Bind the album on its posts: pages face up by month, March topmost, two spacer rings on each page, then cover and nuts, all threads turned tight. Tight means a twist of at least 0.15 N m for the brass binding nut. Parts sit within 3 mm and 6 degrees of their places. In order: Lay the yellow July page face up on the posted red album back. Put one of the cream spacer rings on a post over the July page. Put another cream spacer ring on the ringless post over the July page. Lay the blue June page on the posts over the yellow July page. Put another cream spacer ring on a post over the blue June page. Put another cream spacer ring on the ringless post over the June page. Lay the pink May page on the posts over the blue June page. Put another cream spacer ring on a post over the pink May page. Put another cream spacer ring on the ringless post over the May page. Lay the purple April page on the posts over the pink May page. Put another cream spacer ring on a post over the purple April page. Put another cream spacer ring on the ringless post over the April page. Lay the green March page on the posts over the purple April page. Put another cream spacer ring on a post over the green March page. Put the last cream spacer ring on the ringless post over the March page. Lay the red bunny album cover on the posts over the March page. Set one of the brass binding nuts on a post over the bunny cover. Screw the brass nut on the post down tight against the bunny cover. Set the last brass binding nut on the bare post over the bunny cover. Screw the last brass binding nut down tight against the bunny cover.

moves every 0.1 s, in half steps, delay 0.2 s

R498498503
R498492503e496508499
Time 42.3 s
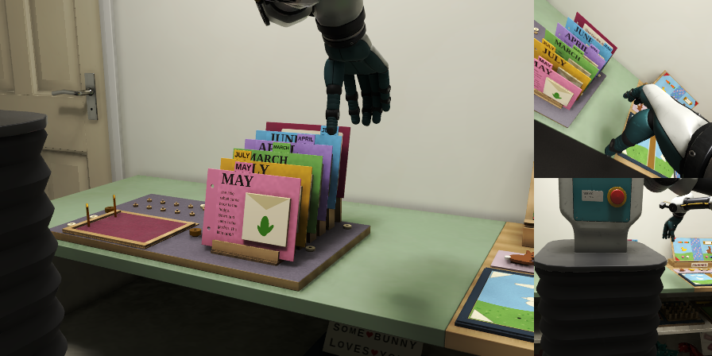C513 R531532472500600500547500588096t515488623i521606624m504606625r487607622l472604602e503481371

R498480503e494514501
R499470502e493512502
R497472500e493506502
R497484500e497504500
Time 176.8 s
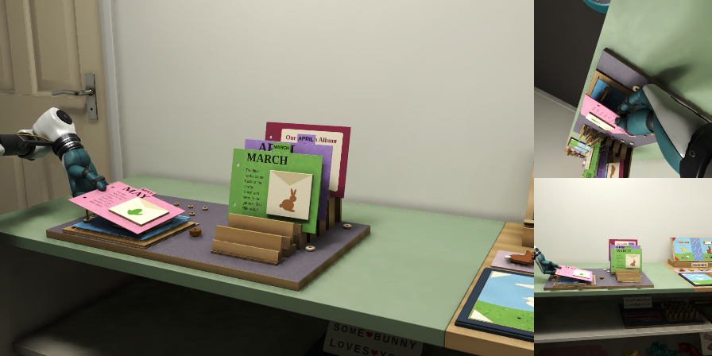C513 R410581562579511440490599505000t517540624i525552626m509551624r490543556l480538554e351540520

R498496496
hold
hold
hold
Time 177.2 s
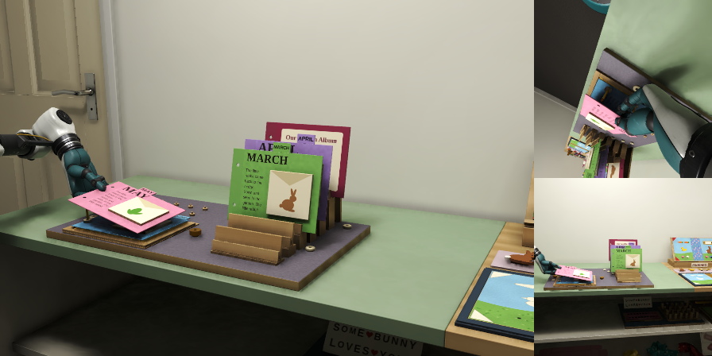C513 R410581561579511440490599505000t517540624i525552626m509551624r490543556l480538554e351540520

R497502500496498499500
R497506500492496501500
R497510500490494500500
R498512499490494500500
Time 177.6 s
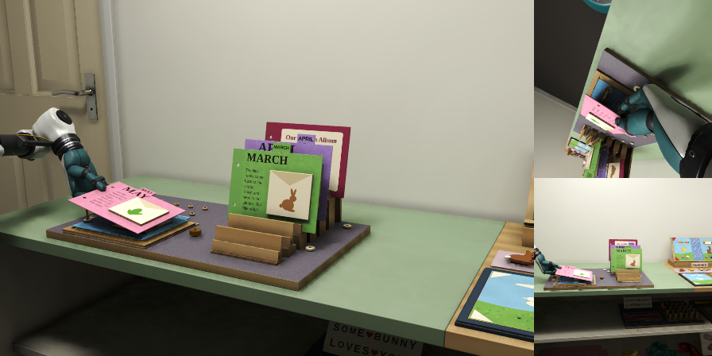C513 R410581561580510440490599504000t517540624i525552626m508551624r490543556l480538554e351540521

hold
hold
hold
hold
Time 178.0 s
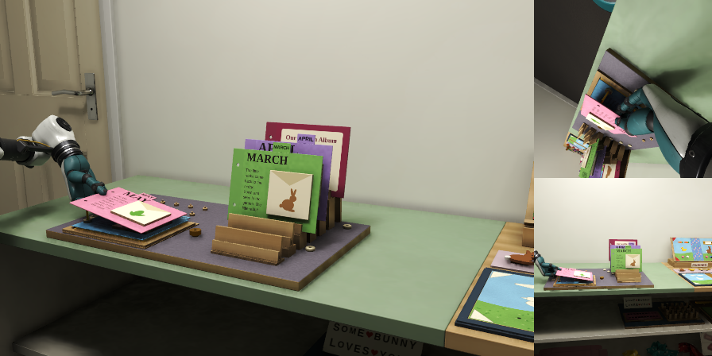C513 R410583562581507442490599498000t517540624i525552626m508551624r490543556l480538554e351540522

hold
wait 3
R497498500
R497500500
R496502502
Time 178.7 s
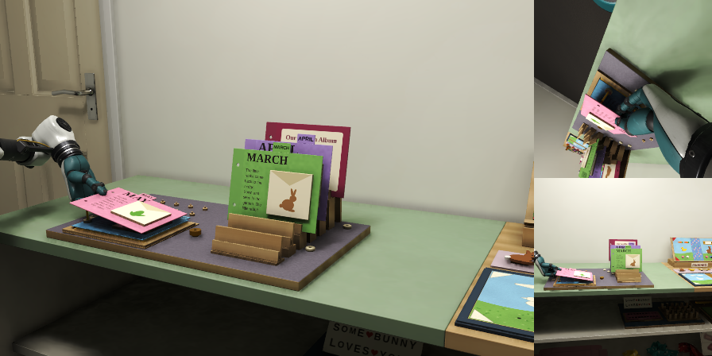C513 R410583562581507442490599498000t517540624i525552626m508551624r490543556l480538554e351540522

R497504500
R500502500
R501502498500500500500
R500502500500500503500
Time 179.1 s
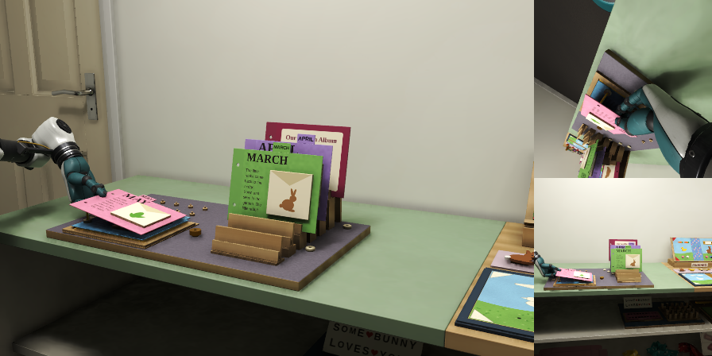C513 R409584562581507442490599498000t517540624i525552626m508551624r490543556l480538554e351540522

R497500500504500505500
R497498500511500516500
R498494499517500523500
R498494499519500527500
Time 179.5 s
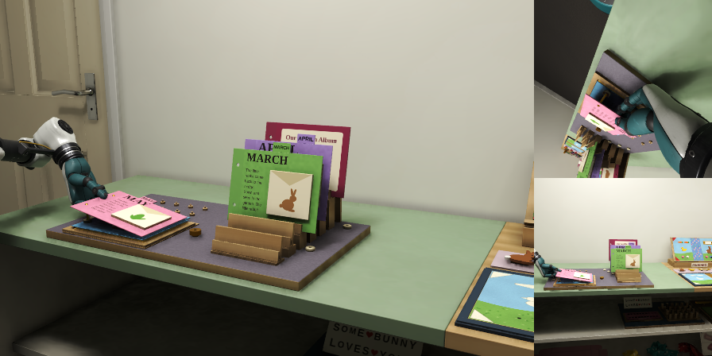C513 R410585562581512443486599501000t517541624i525552626m508551624r490543556l480538554e351540521

R498494499517500523500
R498494499512502517500
R498496499507502510500
R498496499504500505500
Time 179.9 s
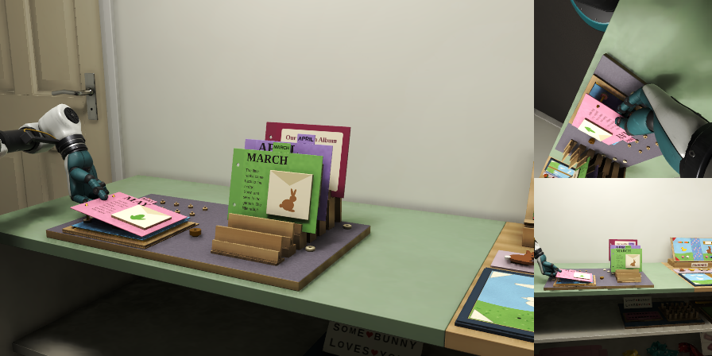C513 R410586562577531445470595512000t517541624i525552626m509552624r490543556l480538554e354541517

hold
hold
hold
R498500499
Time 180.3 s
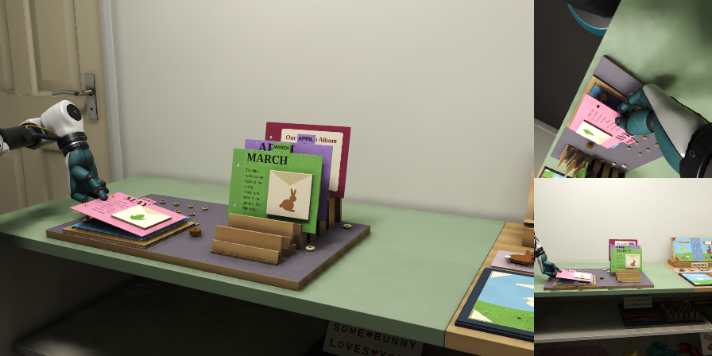C513 R410585562577534445468594513000t517541624i525552626m509552625r490543556l480538554e354542516

R498502499
R500502500
R499500502
R496498502
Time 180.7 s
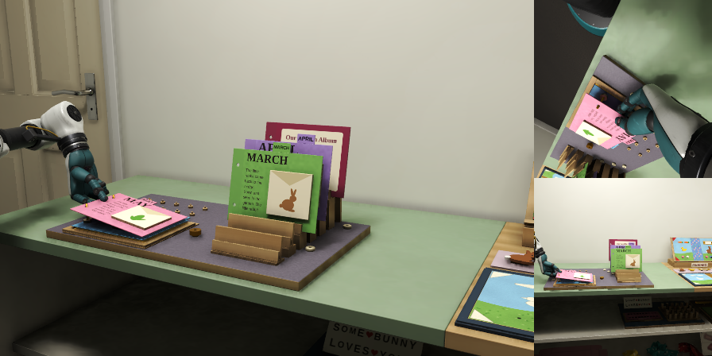C513 R410586562577534445468594513000t517541624i525553626m509552625r490543556l480538554e354542516

hold
R494498498
R495498496
R498500496
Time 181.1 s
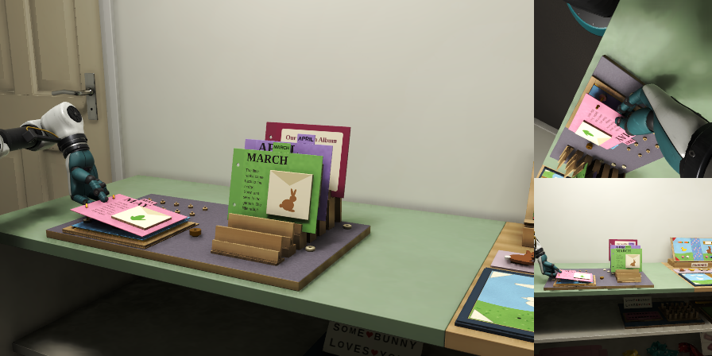C513 R410586562577534445468594513000t517541624i525553626m509552625r490543556l480538554e354542517

R500500500
hold
R499498502
R497498500
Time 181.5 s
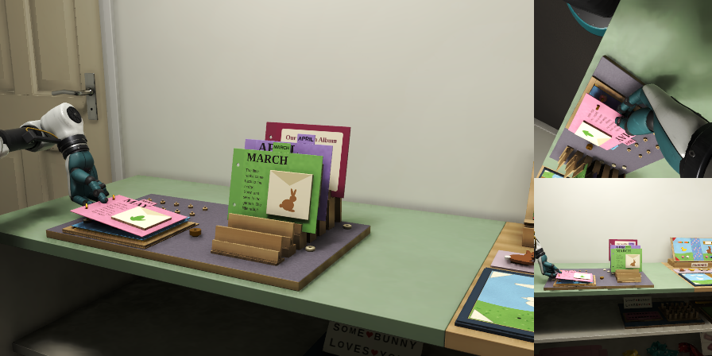C513 R410587562577534445468594513000t517541624i525553626m509552625r490543556l480538554e354542517

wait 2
Rt499489500i500499500m500499500l499500500
Rt500488501i500499500
Rt501487501
Rt500484501i500501500m500501500
Rt498485500i500501500l501500500
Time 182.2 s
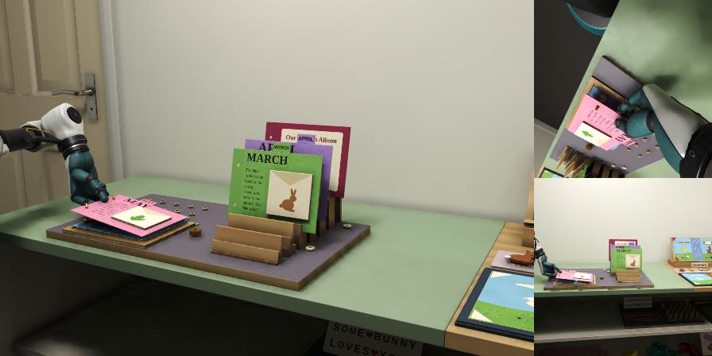C513 R410587562577534445468594513004t517533624i525552626m509551625r490543556l478538554e354542517

Rt497490500
Rt498497500
hold
hold
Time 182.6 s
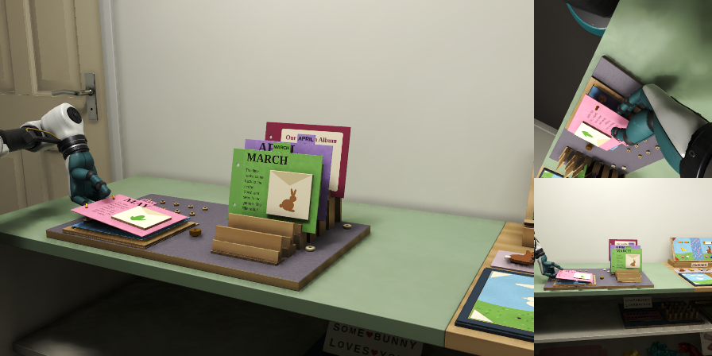C513 R410587562577534445468594513020t515518625i525553626m509552625r490543556l478538554e354542517

R498498499502502504500
R498498499504502511500
R501498498510502520500
R502500497515502527500
R502500497516504532500
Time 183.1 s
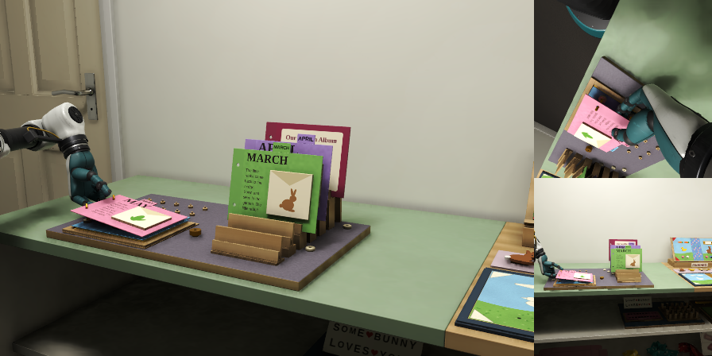C513 R409587562575538445464592515019t515519625i525553626m509552625r490543556l478538554e356542516

R500502497514504531500
R495500504512502524500
R487498507507502513500
R480494510505502506500
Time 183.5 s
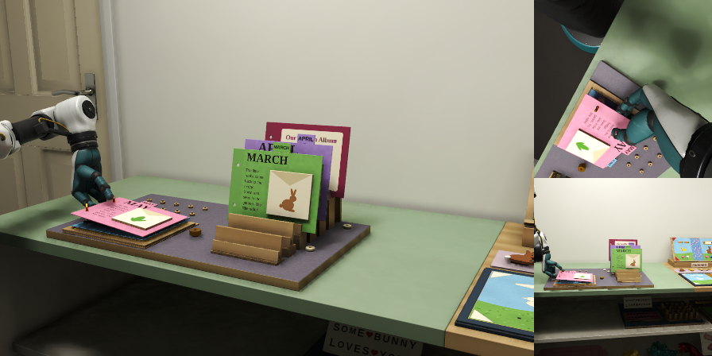C513 R410589562564557449447581525019t515519625i525553626m509552625r490543556l478538554e363542512

R477488510506506502500
R476474509512514504500
R481460505519526505500
R491458498530538507500
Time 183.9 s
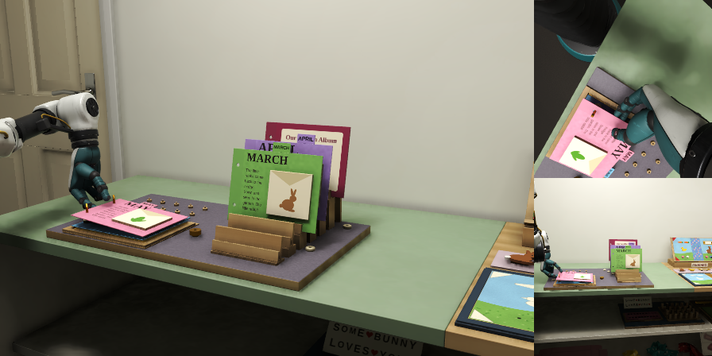C513 R406588564560562450444578530019t515519625i525553626m509552625r490543556l478538554e362542512

R504466491537548508500t499500499
R514474485543554510500
R518478483544556511500
R519480482546558512500
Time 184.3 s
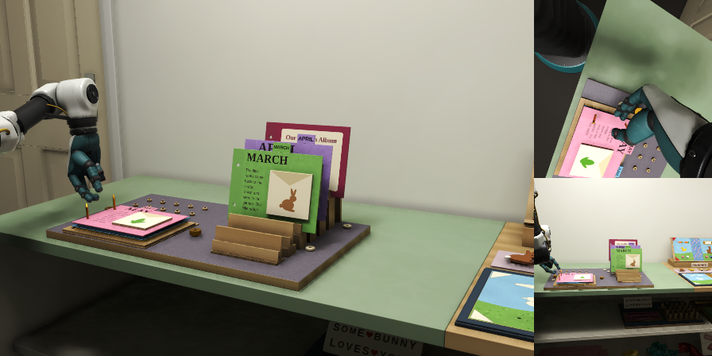C513 R405582563544575450453566558019t514519625i525553626m509552625r490543556l478538554e371542502

R517480481546558512500
R516480482546558512500
R516482482544558511500
R516482482544558511500
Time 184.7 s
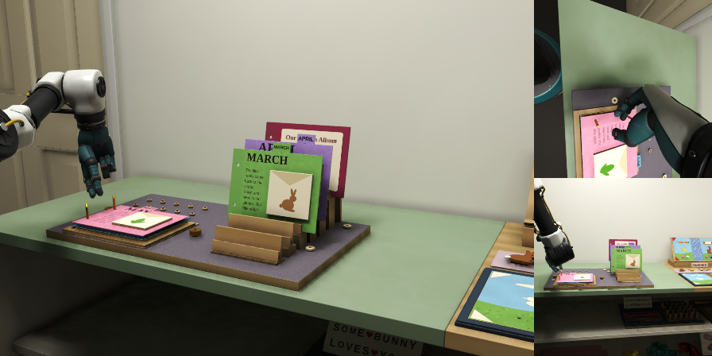C513 R408579561521591463477541588019t514519624i525553626m509552625r490543556l478538554e389535479

R515484481544554511500
R511486486538546509500
R509488489531538509500
R504490495521528506500
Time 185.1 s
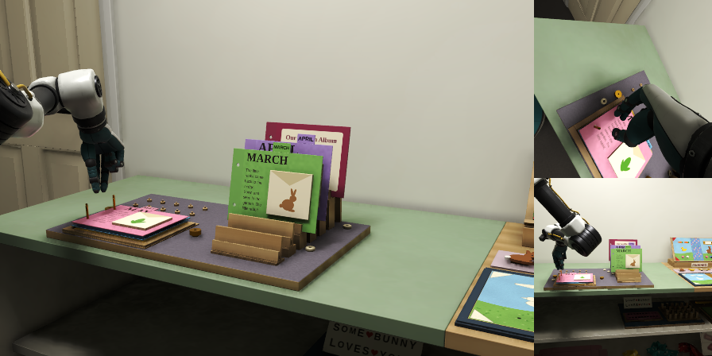C513 R410577558505599487510513599019t514519624i525553626m509552625r490543556l478538554e402519459

R502494497513518503500
R500496500506508502500
hold
R499500502500500500500
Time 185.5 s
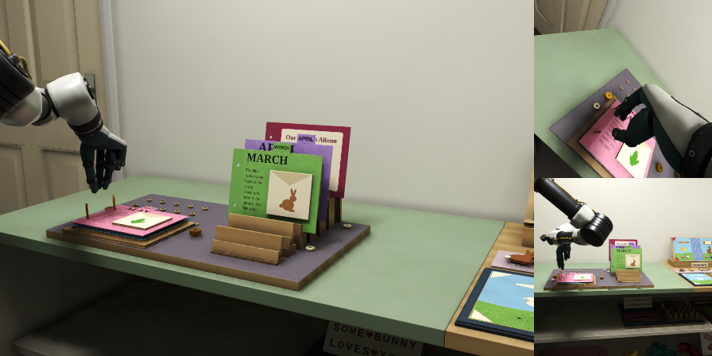C513 R411575557500600500526500597019t514519624i525553626m509552625r490543556l478538554e404514454

hold
hold
hold
hold
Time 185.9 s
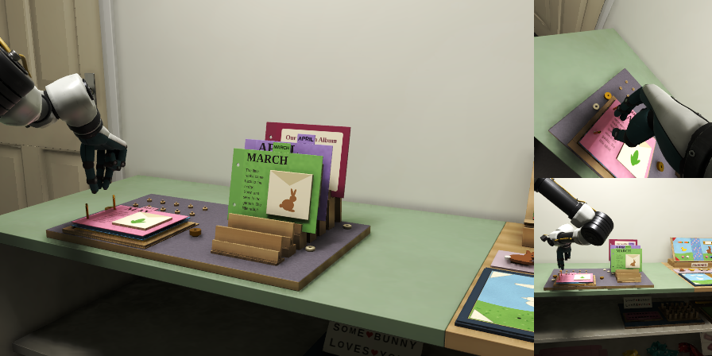C513 R411575557500600500526500597019t514519624i525553626m509552625r490543556l478538554e404514454

hold
R499498504
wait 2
R498500503
hold
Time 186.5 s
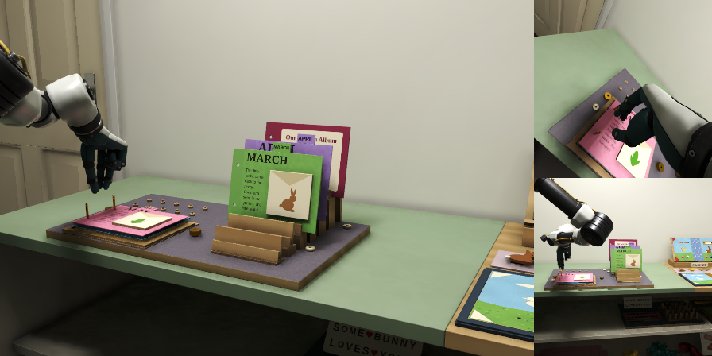C513 R411575557500600500526500597019t514519624i525553626m509552625r490543556l478538554e404514454

hold
Rt500499501i500502501m500499500
Rt500493501i501515503m498494494r500500501l501500501
Rt501484502i498532503m495487476r500498502
Rt501474499i492544498m497489460r500499504l501500502
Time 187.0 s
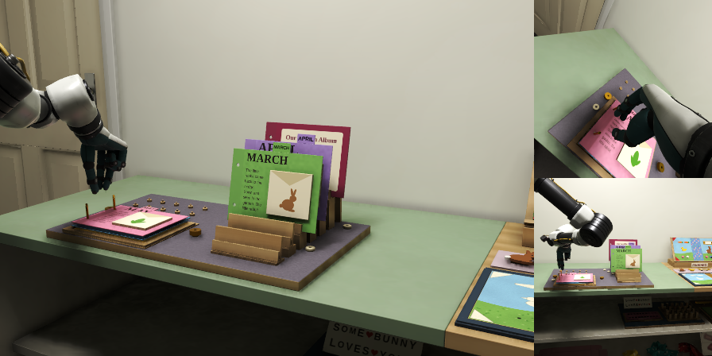C513 R411576557500600500526500597020t514518625i525555627m509552625r490543556l478538554e404515454

Rt502479498i493534496m499497460r500498507l500501504
Rt501485497i495521496m502504475r500499505
Ri496510497m502504489
Rr500500502l501500501
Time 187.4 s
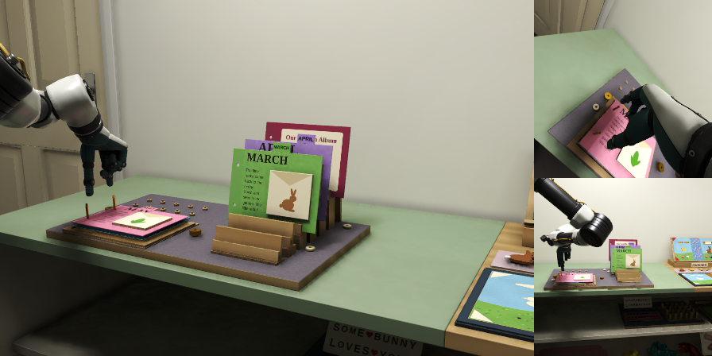C513 R411576557500600500526500597061t515493624i519598626m505540581r490541562l479538557e404515454

Rr500500502l501500501
Rm500500499
R496498502t500511501i500489501r500500502
R495500504500500497500
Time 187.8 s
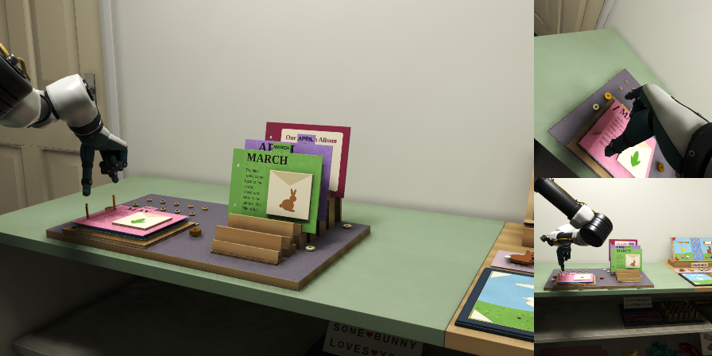C513 R411576557500600500526500597071t515488623i515605624m506543575r490540565l479538559e404515454

R492504507499500494500t500513500i500487500
R490510510498502493500t500510496i499487489
R487518513496502489500t500511490i500486484
R482524517497502485500t501513483i501489484
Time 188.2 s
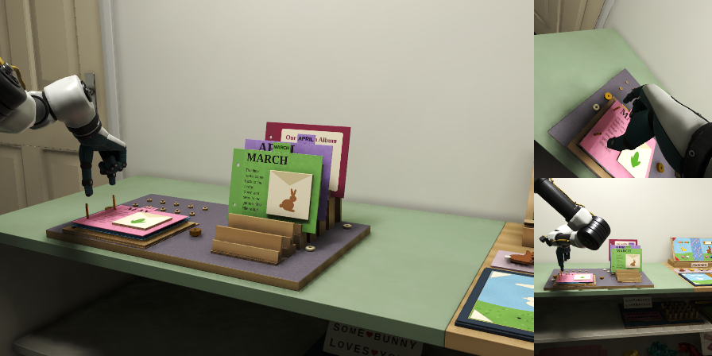C513 R411577558503600499526500596048t515503624i515588623m506543574r490540566l479539559e399520455

R477530520496502482500i502490491
R475534523494502478500t501511491i502490497
R472536527493502477500t500510497i500495500
R472538527493502477500t501511499i500495500
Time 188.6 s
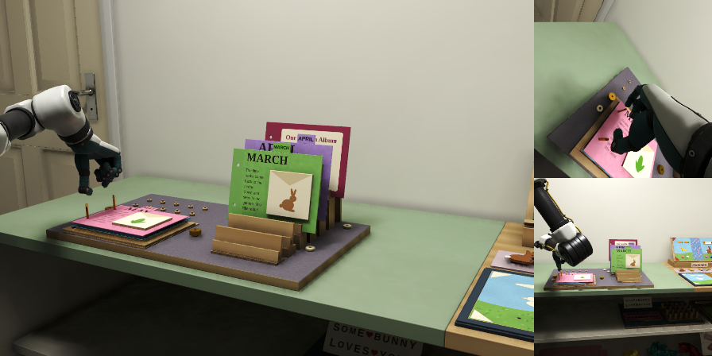C513 R408583561514599496528500596027t517517607i517573607m506543574r490540566l479539559e379536461

R473536525493502482500t500502500i500496500
R480532520497500488500t500499500
R486522515499500494500t500498500
Rt500503500
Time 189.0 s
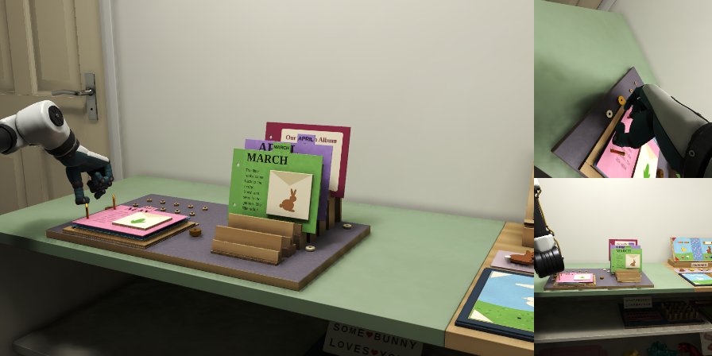C513 R403590565525596492529500596016t517524607i517567608m506543574r490540566l479539559e361544470

R498500503t500501500
Rt500503499i500496499m500500499r500500499l500501499
Rt500502500i500499500m500501500r500500501l500501500
Rt500503499i500497499m500500499r500500499
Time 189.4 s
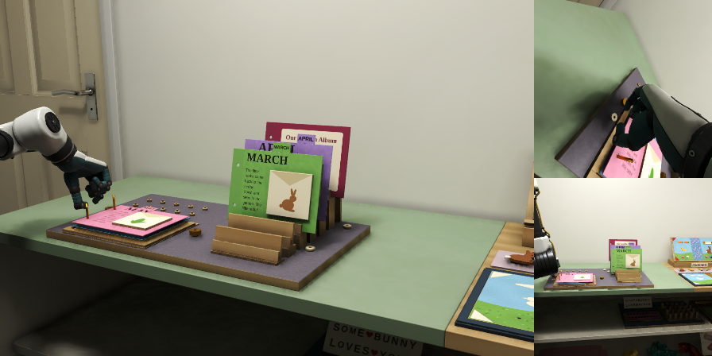C513 R403591566526596492529500596014t517525606i517566607m506543574r490540566l479539559e359544471

Rt501501500i500502500m500500501r500500501l500500501
hold
R500498500
Ri500501501
hold
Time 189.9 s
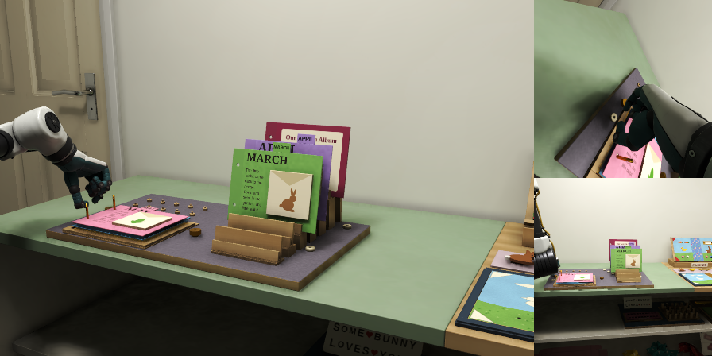C513 R403591566526596492529500596012t518528606i518566607m506543574r490540566l478539560e359544471

hold
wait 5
R500506503
R502518504
R504530505
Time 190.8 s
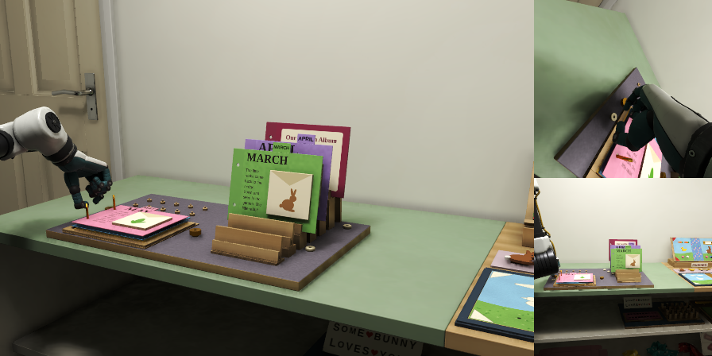C513 R403592566526596492529500596013t518527606i518567608m506543574r490540566l478539560e359544471

R504534505
R502528504
R499518502
hold
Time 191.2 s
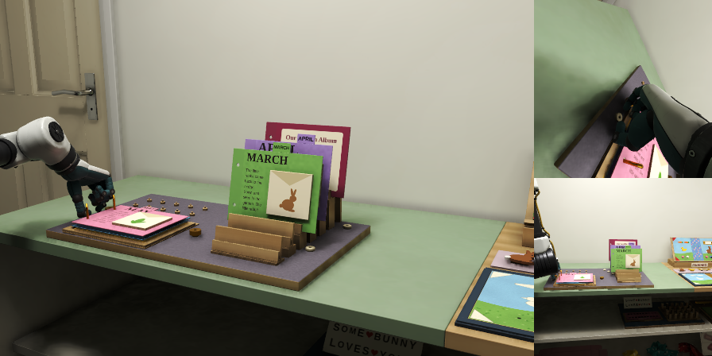C513 R404598567526596492529500596013t518527606i518567608m506543574r490540566l478539560e359544473

hold
Rl501500500
Rt499500501
Ri499500500
Rt500505500i500495500
hold
Ri501495500
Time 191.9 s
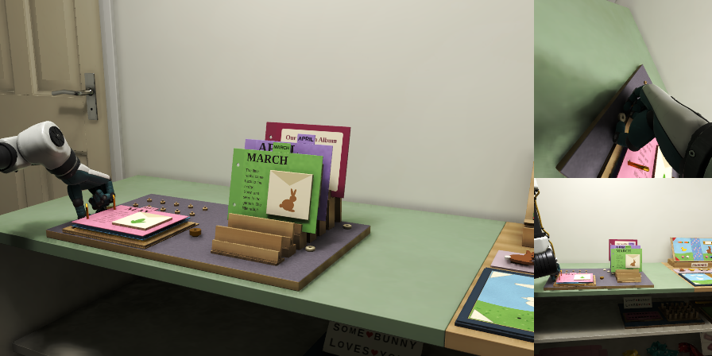C513 R404599567526596492529500596010t518529607i517565608m506543574r490540566l479539560e359545473

Ri501495500
Ri501495500
Rt499498500i500495500
Ri500499500
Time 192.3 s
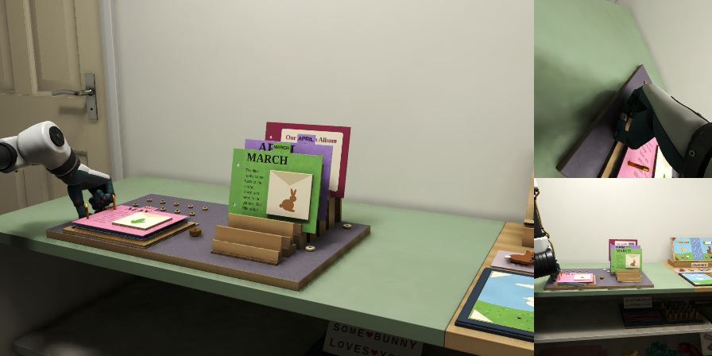C513 R404599567526596492529500596005t518532606i518561608m506543574r490540566l479539560e359545473

Rt500501499i500499499m500500498r500500498l500500498
Rt500503499i500498499m500500497r500500497
Rm500500497l500500497
Rm500500497r500500497
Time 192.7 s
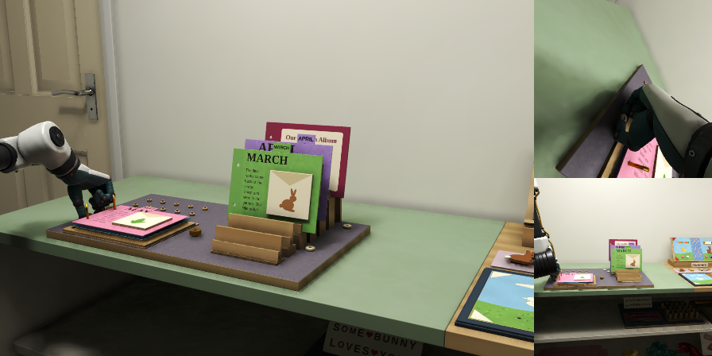C513 R404599567526596492529500596005t517532606i518560607m506543573r490540565l479539558e359545473

Rm500500497l500500498
Rr500501498l500501498
Rm500500498r500501498
R499498502
R499492502
R499480502
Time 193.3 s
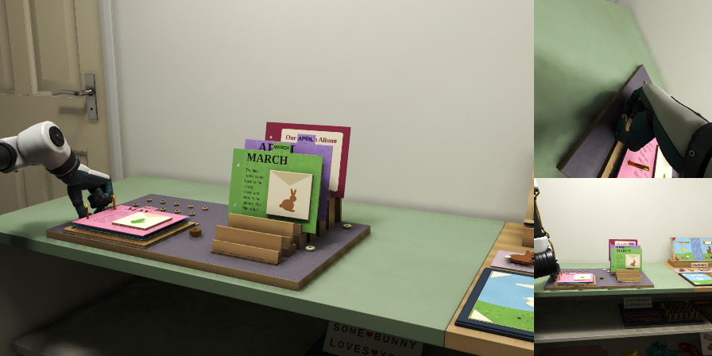C513 R404599567526596492529500596004t517532606i518560608m507543568r490541561l479540555e359545473

R503464500
R518442499
R538426496
R560426501
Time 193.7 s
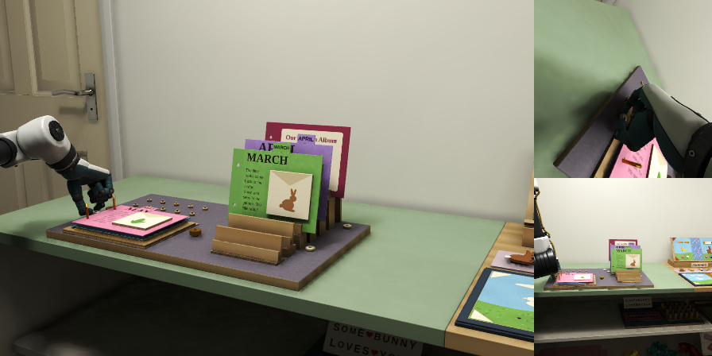C513 R405593566526596492529500596004t518532606i518560608m507543568r490541561l479540555e361544472

R569440502500502500500
R550464503
hold
hold
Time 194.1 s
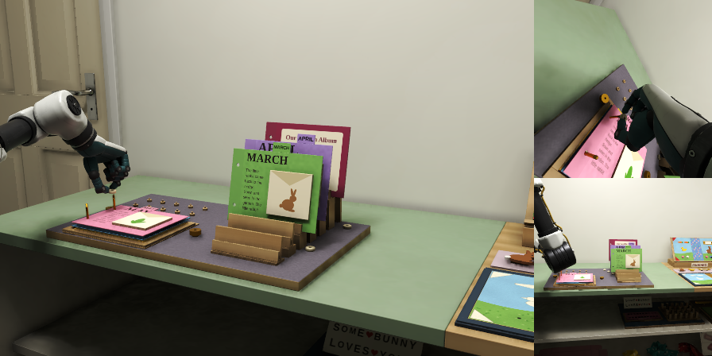C513 R417582566526596492529500596004t518532606i518560608m507543568r490541561l479540555e378539470

hold
hold
hold
hold
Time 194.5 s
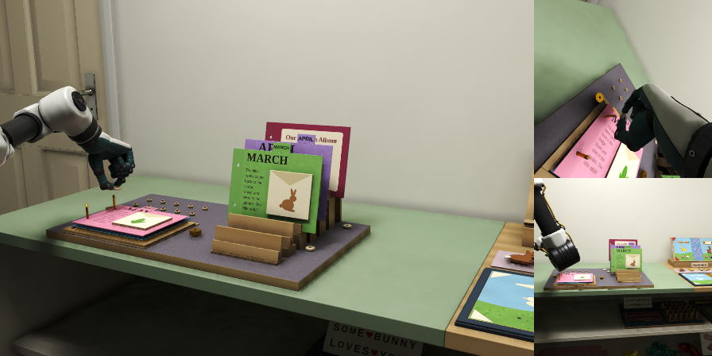C513 R417581566526596492530500596004t518532606i518560608m507543568r490541561l479540555e378539470

hold
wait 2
R493500502500500497500
R490504503498500496500
R485510503498500493500
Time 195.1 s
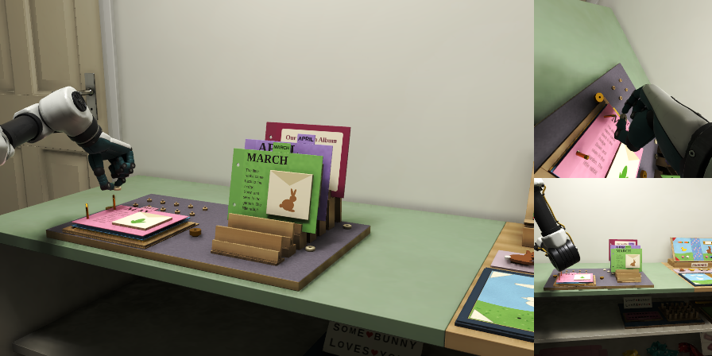C513 R417581566526596492530500596004t518532606i518560608m507543568r490541561l479540555e378539470

R484514505497500490500
R486514505497500490500
R494510505
R499508504
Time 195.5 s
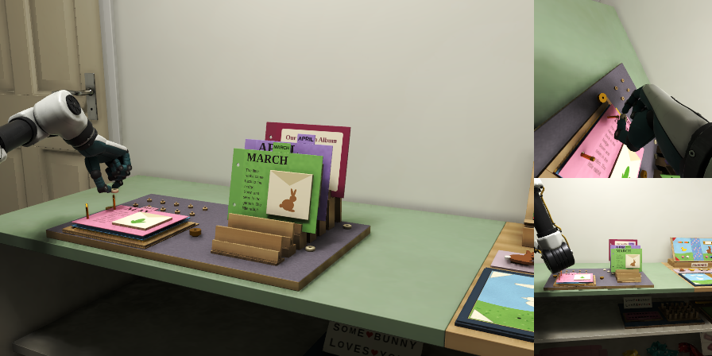C513 R415584567531595491530500596004t518532606i518560608m507543568r490541561l479540555e371542472

R500508503
R499508502
R499506502
hold
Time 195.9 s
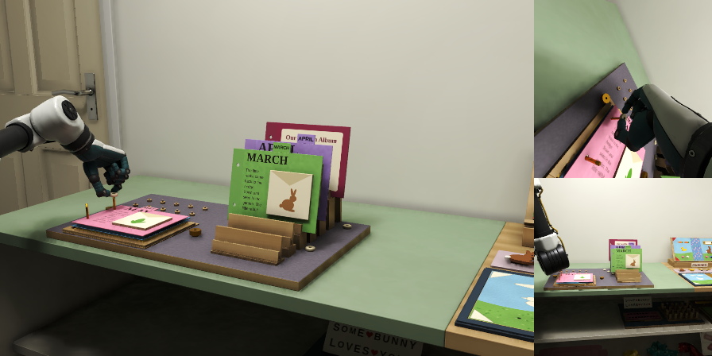C513 R415586567532594490530500596004t518532606i518560608m507543568r490541561l479540555e369542473

hold
Rt500500499i501496498
hold
hold
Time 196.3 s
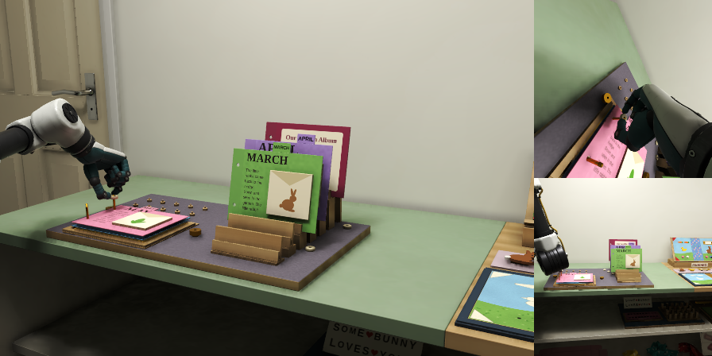C513 R414587567532594490530500596004t518532606i518560608m507543568r490541561l479540555e369542473

R500496500503500515500
R503496500510500530500
R504498498512500540500
R502500497513500543500
